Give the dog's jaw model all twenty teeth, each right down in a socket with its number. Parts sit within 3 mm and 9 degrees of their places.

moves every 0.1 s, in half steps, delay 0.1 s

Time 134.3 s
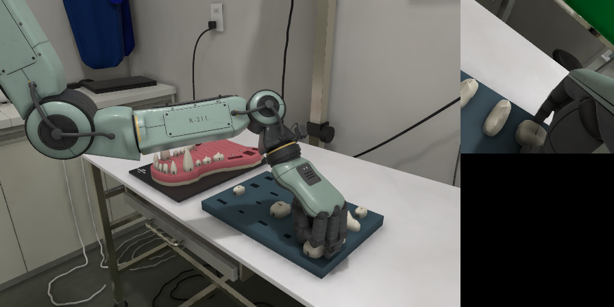C522 R539603387500600500564500424020t520528648i520583650m508552589r487549580e432543389

Rt499504500i500495500
Rt500502499i500497499r500500499
Rt501506499i501494498m500500498r500500497
Rt501510498i501491497m500500496r500500496
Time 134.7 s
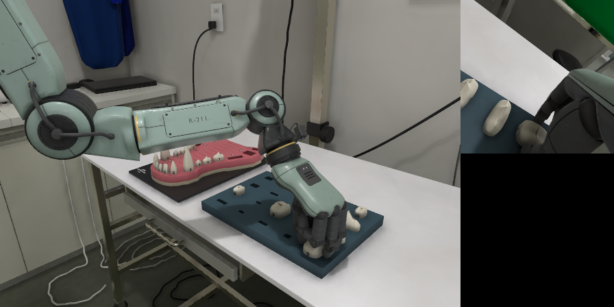C522 R539603387500600500564500424018t519529649i520581650m508552589r487549580e432543389

R500482500t501510498
R500462500t501510498i501491498m500500496r500500497
R500438506500498500500m500500496r500500497
R497422514500494500500m500500496r500500497
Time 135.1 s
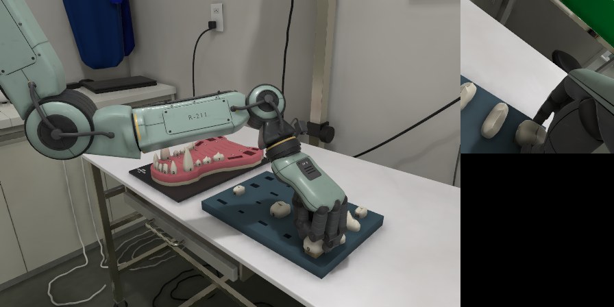C522 R539597387500600500565500424017t519530648i520580650m508552584r487549575e432543389

R491426539500484500500m500500496r500500497
R484440569501472501500m500500496r500501497
R478458595501460501500
R475472611500454500500m500500497r500501497
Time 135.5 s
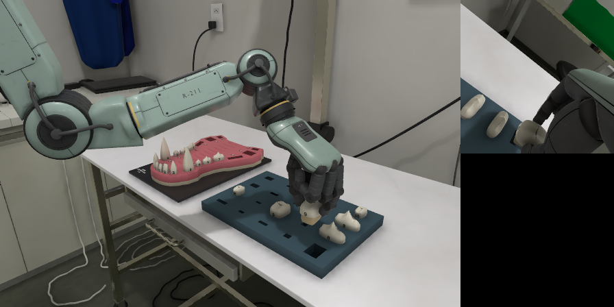C522 R536582398500600500576500435017t520530648i520580650m508553579r487549571e429543391

R473486618500450500500
R473494621501450501500m500501498r500501497
R473498621501450501500
R473498621503448500500
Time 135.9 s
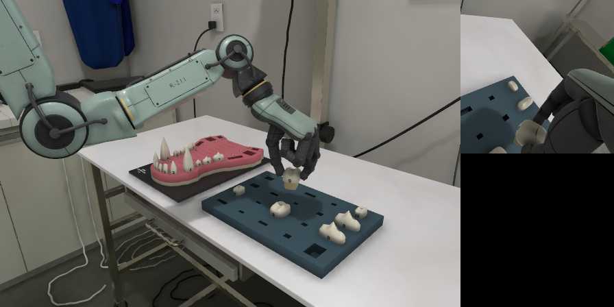C522 R531580421500600499593500463017t520530648i520580650m508553577r487550569e426544393

R472500623503448500500
R472500623503448500500
R472500623503448500500
R473500621501450501500
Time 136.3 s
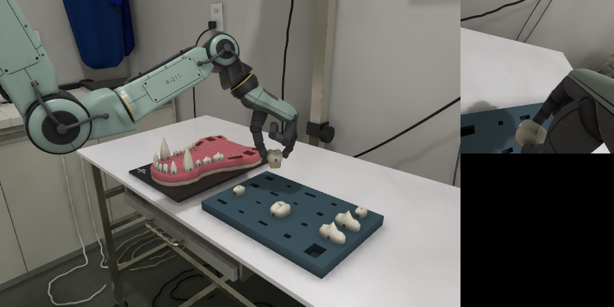C522 R525579448500600499600500501018t520530648i520580650m508553576r487551568e425544397

R473502621501450501500
R475500623503448500500
R472500623503448500500
R472500620503450500500
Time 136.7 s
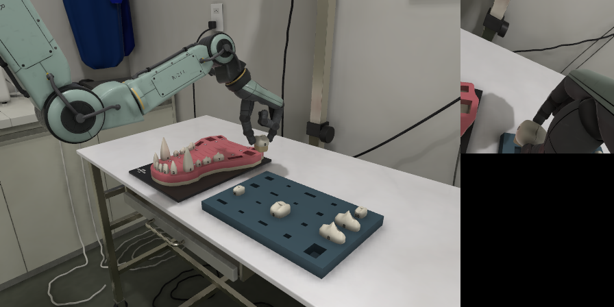C522 R518580474500600499592500539018t520530648i520580650m508553576r487551568e428541405

R478510606504456501500
R482520587504464501500
R488528554503478500500
R495532524503490500500
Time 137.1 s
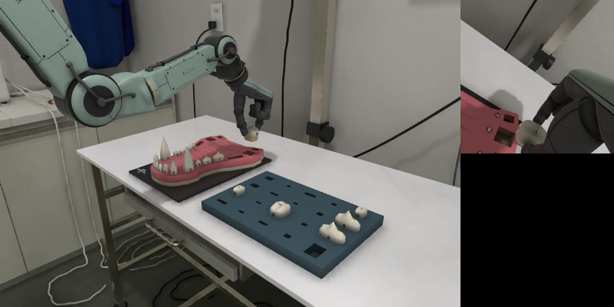C522 R513583499500600499573500568018t520530648i520580650m508553576r487551568e434536415

R500524506
R501508499
hold
hold
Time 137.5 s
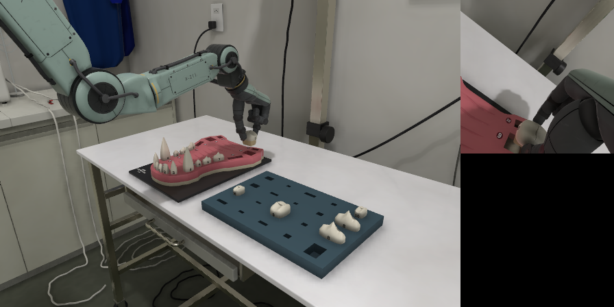C522 R512586500500600500571500570018t520530648i520580650m508553576r487551568e434536415

R499514501
R499528501
R499534501
R500532500
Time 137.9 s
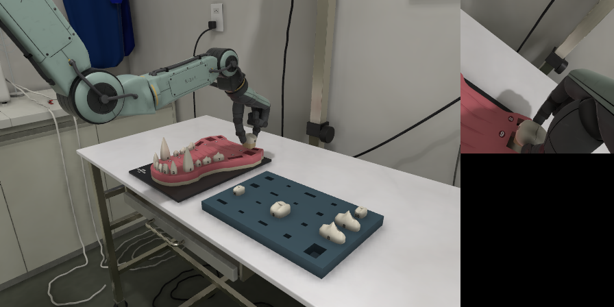C522 R512590501500600500571500570018t520530648i520580650m508553576r487551568e434537415

R500526500
R500520500
R499518499t502510498m500501499r500501500
R500516500t502507499i501493499
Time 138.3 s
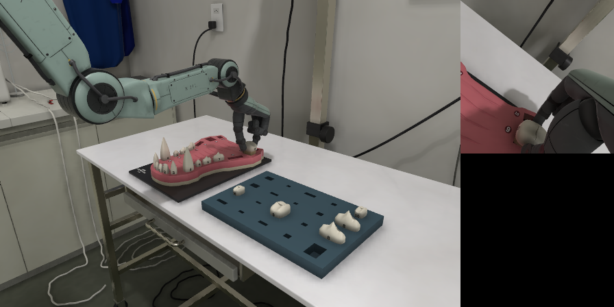C522 R512596501500600500571500570018t520530648i520580650m508553576r487551568e434537415

R500510500t500502500i500498500m500499500
R500504500t499500500i500500499m500499501r500499500
Rt499499500i500501500
Rt500499500
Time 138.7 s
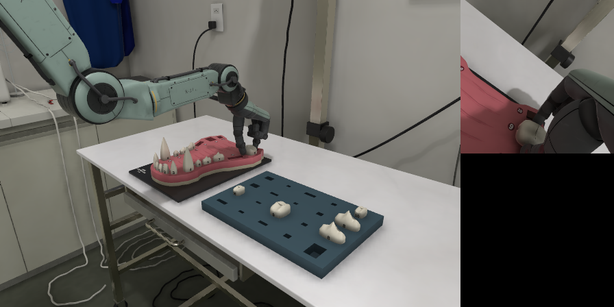C522 R512598501500600500571500570019t520529649i520581650m508553576r487552568e434537415

Rt500499500i500501500
Rt500497500i500502500
Rt500496500i500503500
Rt500497500i500503500m500500502r500500502
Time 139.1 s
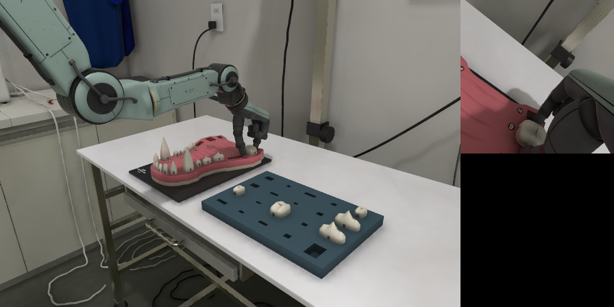C522 R512598501500600500571500570022t519527649i520584650m508553576r487551568e434537415

Ri499503500m500499507r500499506
R500488500m500500507r500497508
R500468500m500500507r500498508
R507454485t500499500i500501500m500500506r500499506
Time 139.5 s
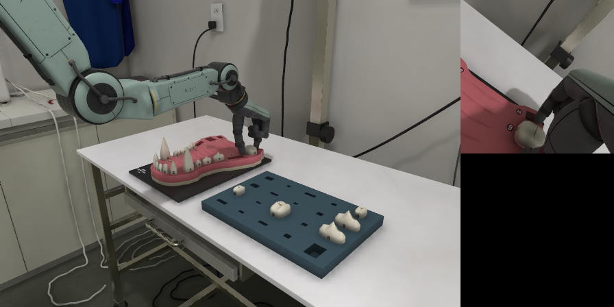C522 R512596501500600501571500570026t519525649i519587650m508553583r487548574e434537414

R520450461m500499504
R535458433m499500503r500500502
R549474404499502501500m499500502
R556490389499504501500
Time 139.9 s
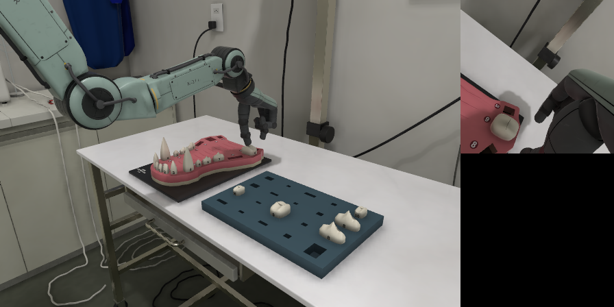C522 R518586490500600501571499570026t519525649i519588650m508552588r487548579e434538411

R561496385m500500501
R561498385500502500500t500503500i500497500
R558500385497504500500t500502500i500498500
R558500385497504500500t501506499i501495499m500500499r500501499
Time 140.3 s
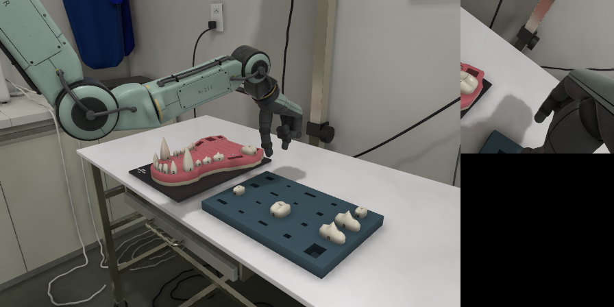C522 R531586464500600501573500568025t519526649i520587650m508552589r487548579e436539401

R559500386t500502500i500498500m500500501r500500501
R561500385500502500500r500500501
R561500385500504500500t500503500i500496500m500501499r500500499
R559500386t500501500i500499500m500501500r500501500
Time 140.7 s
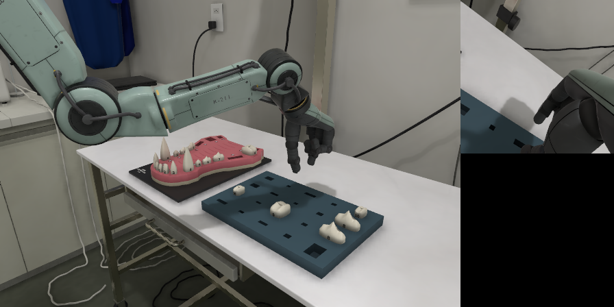C522 R544586439500600501574500567021t520528648i520585650m508552590r487548580e441539393

R559500386497504500500t500502500i500498500r500500499
R555506393t500499500i499500500r500500501
R548514406499502499500
R535524433499502499500
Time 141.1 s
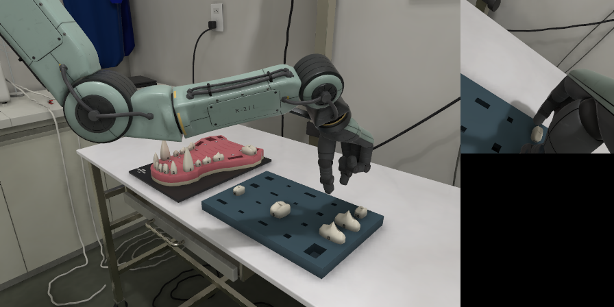C522 R557587415500600500576500565019t520530648i520583650m508553589r487549579e450535386

R517532466
R504530490
hold
R500502500
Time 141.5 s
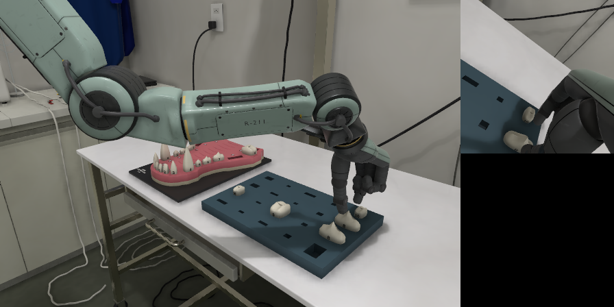C522 R560593407500600500576500565019t520529648i520583650m508553589r487549580e454533383

hold
hold
R499512501
R499524501t500501500i500499500
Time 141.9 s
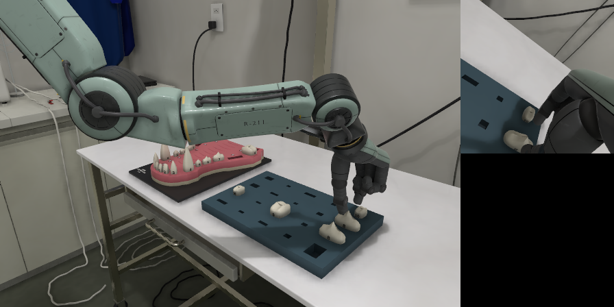C522 R560593407500600500576500565019t520529648i520583650m508553589r487549580e454533383

R499534501t500500501
R500536500t500504499i501496499m500500499r500500499
R499532499t499500500i500499500m500500501r500499500
R500524500t500503500i500496500r500500501
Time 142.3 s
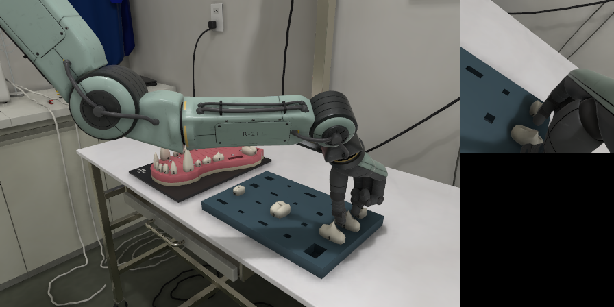C522 R560600407500600499576500565017t520531648i520581649m508553589r487549579e455533383

R500514500t500502501m500500501r500500501
Rt500504500i500496500
Rt500505500i501496500
Rt500505500i501496500
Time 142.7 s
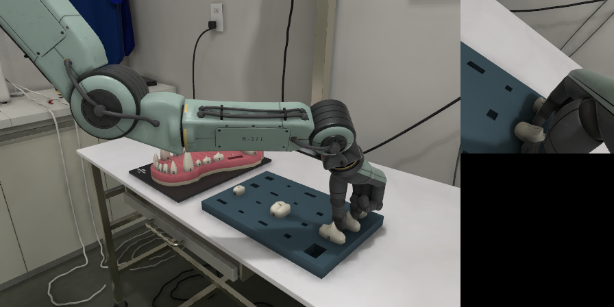C522 R560603407500600500576500565012t520534649i520579650m508552590r487548580e455532383

Rt500504500i500496500
Rt500500499i499500500
R499498501t500503499i500496499m500500499r500500499
R500480500t500508498i501493498m500500496r500500496
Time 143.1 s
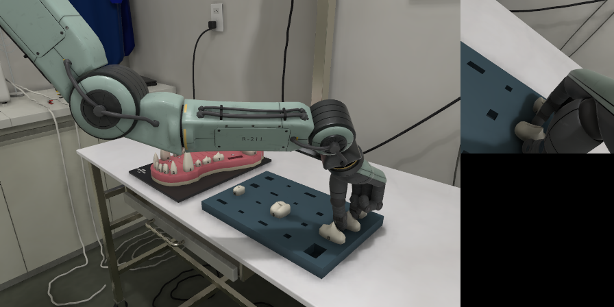C522 R560603407500600500576500565010t520536649i521577650m508552590r487548580e455532383

R500458500t501510497i502490497
R497436506t501508498i501493498m500500496r500500496
R490424515501496501500t501505499i501496499m500500496r500500497
R476428535501486501500t500502500m500500496r500500497
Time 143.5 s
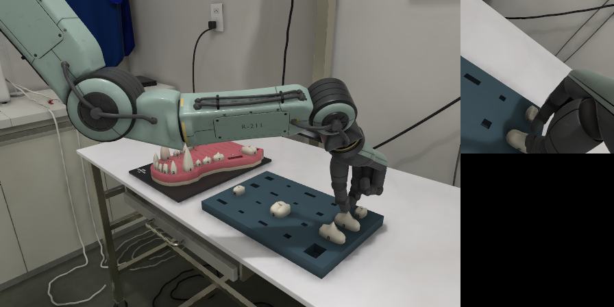C522 R559592408501600500576500565000t520545646i522568648m508552585r487548576e453533383

R458442560501476501500t499494503i499506503m500500505r500500505
R444460583499468501500t499496503i499504503
R434474598499462501500t499499502i499502502
R430488605501460501500t500505500i500496500
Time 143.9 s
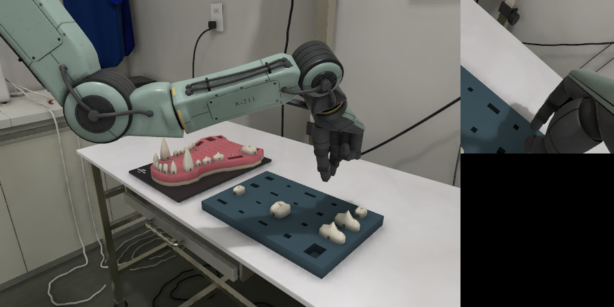C522 R550580422501600499562500578001t519542649i522572650m508552588r487548579e450535386

R430496605501460501500t500506500i500495500
R430500605501460501500t500506500i501495500
R428502604501460501500i501495500
R427502605501458501500t500502499i500498499
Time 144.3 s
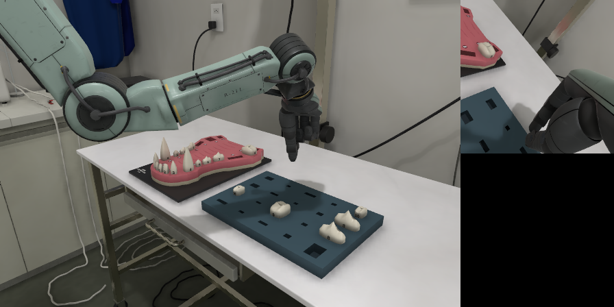C522 R534579445501600500536500593000t520548649i522566651m508552589r487548580e446537393

R428500607501458501500t501506498i501493498m500500499r500500498
R430500605501460501500t501510497i502490497m500500496r500500496
R430500605501460501500t500505499i501495499
R428502604501460501500t500504499m500500496r500500496
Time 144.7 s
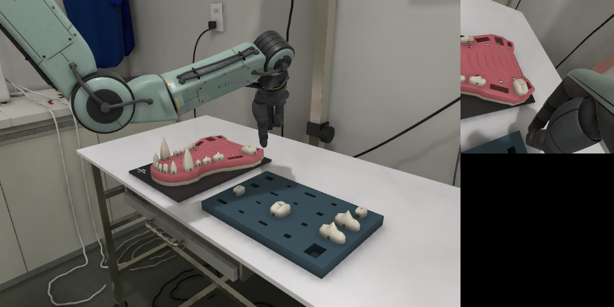C522 R518579468501600500506500600000t520550649i523564650m508553587r487549577e444536401

R430502602501460501500m500500496r500500497
R438510588501466501500r500501497
R451520573501474501500
R470532544501484501500i500496499
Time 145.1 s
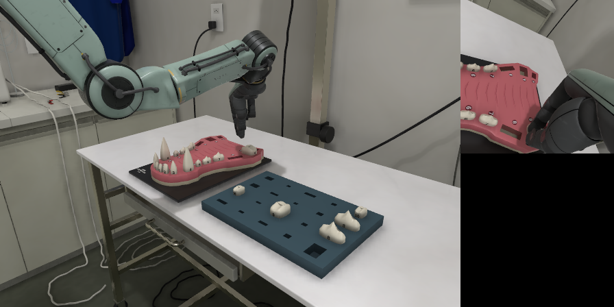C522 R504581489500600499479501598000t519549649i522564650m508553582r487549573e445533411

R487532518501492501500
R497520503t500504499
R500506500i501496499
hold
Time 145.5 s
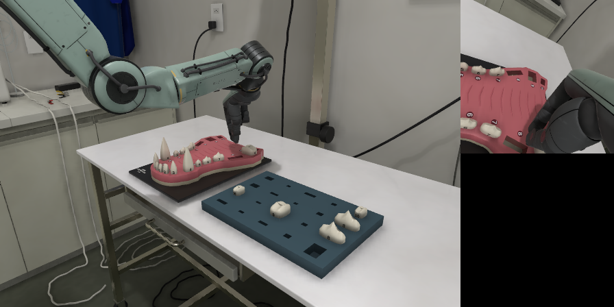C522 R501586493500600500473500596000t519549649i522564651m508553582r487550573e445532414

R500502500
hold
Rt501503498i501497499m500500501r500500501
Rt500503498
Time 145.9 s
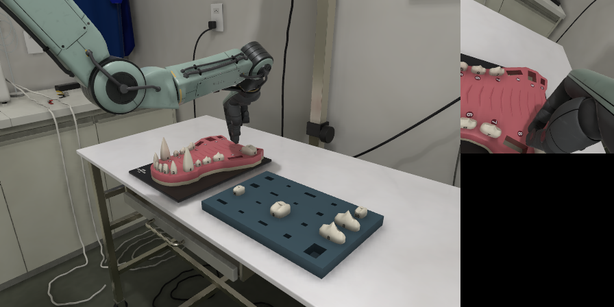C522 R501587493500600500473500596000t519549649i522564651m508553582r487550573e445532414

Rt500504498
R501492496500502500500t500502499i500498499
R509478489500504500500t500494500i499507500m500500503r500499502
R522472471500512500500t500483500i497519501m500500505r500499505
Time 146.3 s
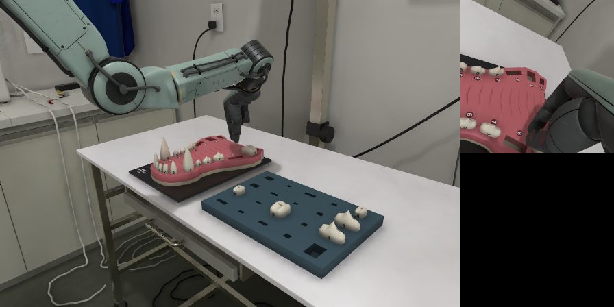C522 R502585492500600500474500597000t519548648i523564650m508553583r487549574e445532414

R540476441500522500500t500479501i497522501m500500506r500499506
R556486414500532500500t500485500i498514499m500500503r500500504
R566494402500536500500m500500502
R569500399500538500500
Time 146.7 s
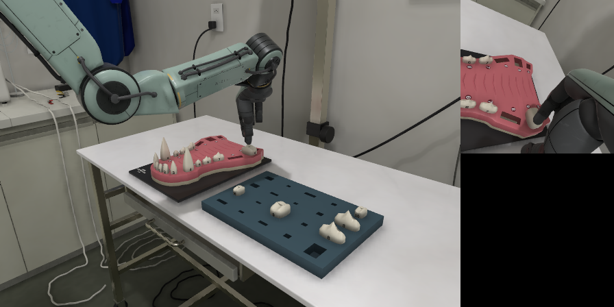C522 R511581478500600500493500600020t519529649i520584650m508552589r487548580e445534407

R569502399500540500500
R569502399499540499500
R569500399499538499500
R569500399497538500500
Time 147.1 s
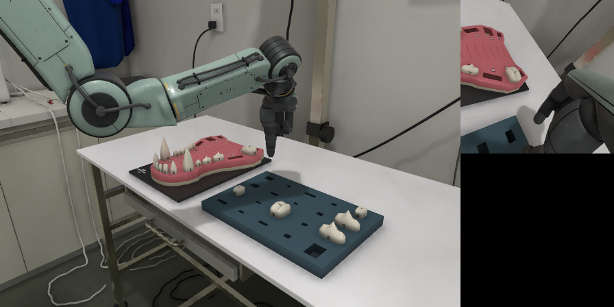C522 R527581456500600501523499597021t519528648i520585650m508552590r487549580e444537398

R570500400497538500500t500501500
R570500400499538499500
R569502399499540499500
R569504399499540499500
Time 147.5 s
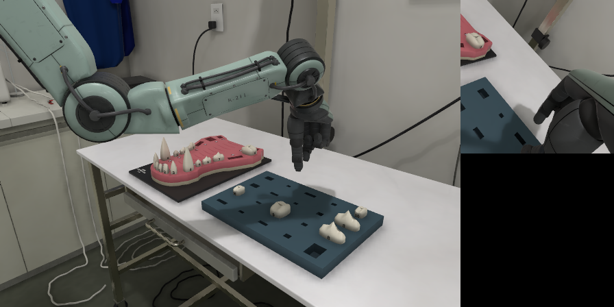C522 R542581433500600501550500587021t519529648i520585650m508552590r487549580e447536390

R568508400499538499500
R563520410499534499500
R552538427499528499500
R537546450499520499500
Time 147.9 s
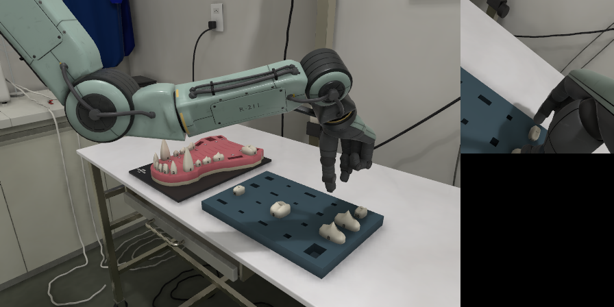C522 R556585412499600501572500570020t519529648i520585650m508552590r487549580e452534384

R519544476499510499500
R504534493
hold
R500504503499500499500
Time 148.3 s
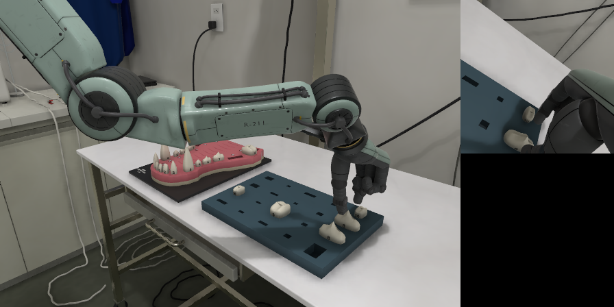C522 R560593407500600501576500565020t519529648i520585650m508552590r487549580e454533382

R500500503
hold
R499504501
R499516501
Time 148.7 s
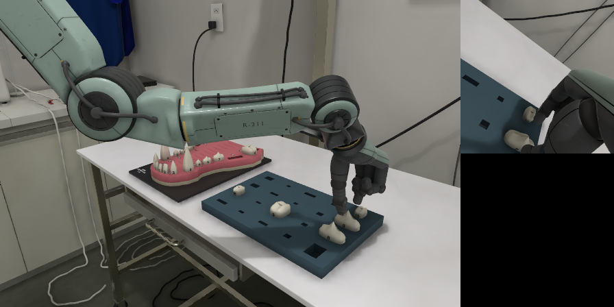C522 R560593407500600500576500564020t519529648i520585650m508552590r487549580e454533382

R500526503t500502500i500499500
R500534503t500503500i500497500
R500534500t500503501
R500530500t500503501
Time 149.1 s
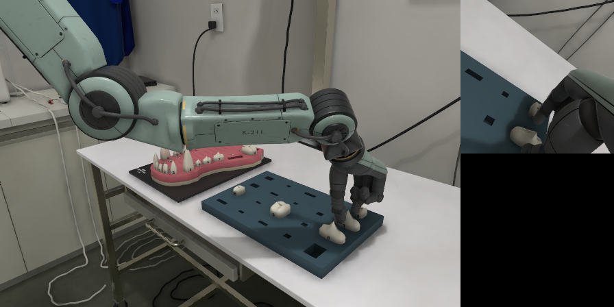C522 R560599408500600500576500565018t520531648i520583650m508552590r487549580e454533383

R500520500t500503500i500497500
Rt500505500
Rt500505500i500497501
Ri500497501
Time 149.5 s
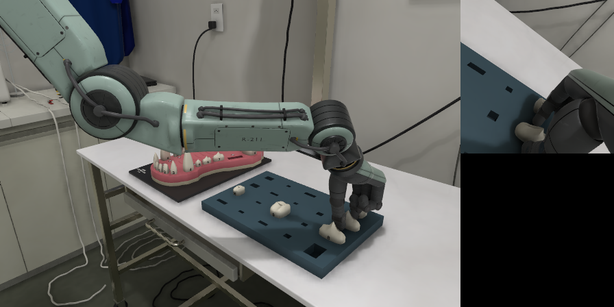C522 R560603408500600500576500564012t520535649i520580650m508552590r487549580e455532383

Rt500500499i501496500
Ri501493500
Ri501493500
Rt500499500
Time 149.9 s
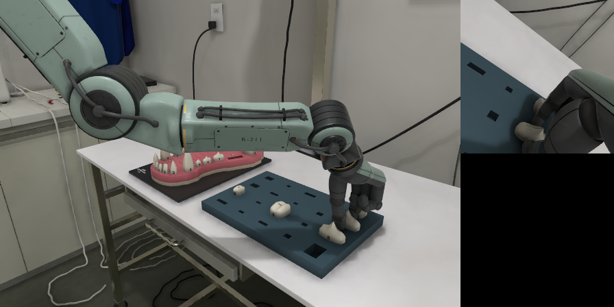C522 R560603408500600500576500564010t520535648i521576651m508552590r487549580e455533383

Rt500504499i500496498
Rt501509498i501494497m500500497r500500497
Rt501512497i501491496m500499496r500500496
hold
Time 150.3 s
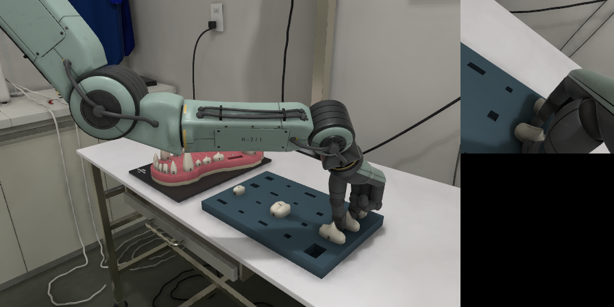C522 R560603408500600500576500564008t520536648i521574650m508552587r487549577e455533383

R500490500t501510498m500500496r500500496
R500470500m500500496
R500448503i501492498m500500496r500500497
R496426507500498500500m500500496r500501497
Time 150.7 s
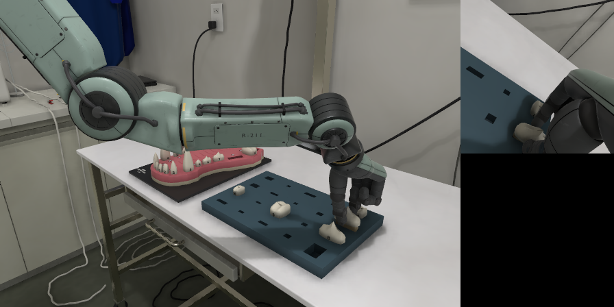C522 R560598408500600500576500564008t520536648i521573650m508552583r487549574e454533383

R483422525499490501500
R467434549499482501500m500500496r500501497
R451452573501472501500
R438468591501466501500m500501497r500501497
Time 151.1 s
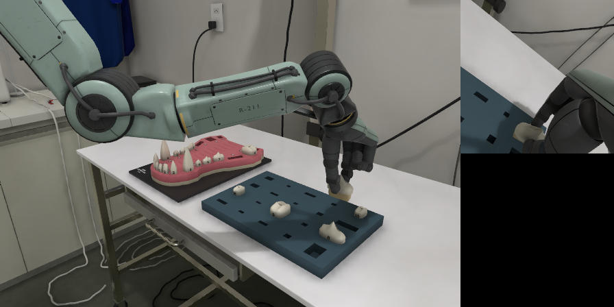C522 R555583415501600500570500571008t520536648i521574650m508552579r487550570e452534384

R431482601500462503500
R430492605499458501500
R429498605501458501500m500501499r500501499
R427502605501460501500
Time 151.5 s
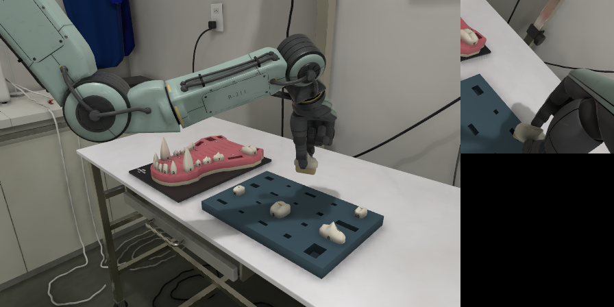C522 R540579437501600499546501589008t520536648i521574650m508553577r487551568e447536390

R427502605501460501500
R428500607501458501500
R430500605501458501500
R430500605501460501500
